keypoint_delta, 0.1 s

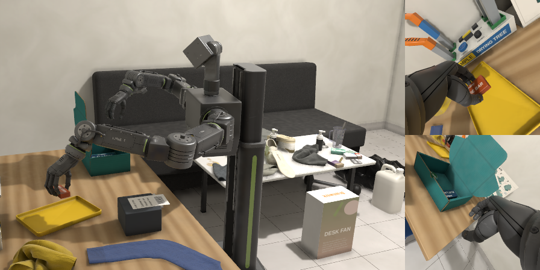R -368 587 2035, -10 99 -14, -64 -17 -75, 35, tips 12 15 104, 18 63 105, 3 63 106, -11 64 102, -23 66 92. L -427 631 1347, 1 100 -1, 80 0 60, 28, tips 13 -17 105, 18 -58 106, 3 -58 105, -10 -57 102, -23 -54 92. Base. Camera 1499, 1 31 95, 100 -3 0

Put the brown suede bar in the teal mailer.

R501500500502500503496498497t500500501i500501500m500500500r500500500l500500500 L535494533493499485509499515t500487498i500507499m500503499r500503499l500500500 B500500500
